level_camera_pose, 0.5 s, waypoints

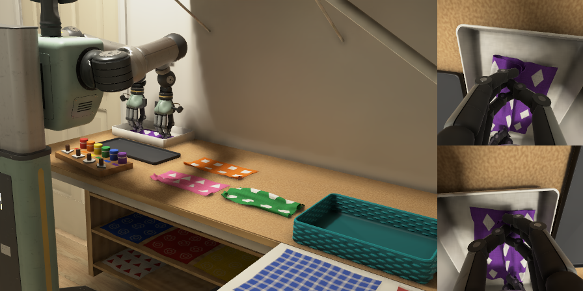R -214 551 2052, -3 100 -3, -58 -4 -81, 0, tips 0 -8 146, 23 -4 144, 0 8 149, -23 -5 144. L -352 551 2161, -3 100 -3, 58 4 81, 0, tips 0 3 143, 23 5 144, 0 -8 149, -23 6 144. Base. Camera 1373, 1 28 96, 100 -3 0
R446638763497600497442496419000t500500500i500500500m500500500r500500500 L412638790497600497558504581000t500500500i500500500m500500500r500500500 B500500500

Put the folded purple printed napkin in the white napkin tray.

R446636763t500515492i500499499m500487495 L412636790497600497558504581001t500491495i500501499m500514494r500500499
